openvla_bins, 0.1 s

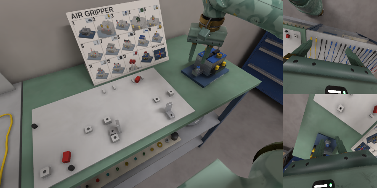R 212 -134 532, -1 65 76, -96 -23 19, 37. L -447 215 70, 0 66 75, -88 36 -32, 110. Base. Head -29 49. Camera 1318, 0 -66 -75

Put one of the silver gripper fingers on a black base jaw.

120 138 122 128 117 116 85 128 128 128 128 128 128 255 128 128 128 128 128
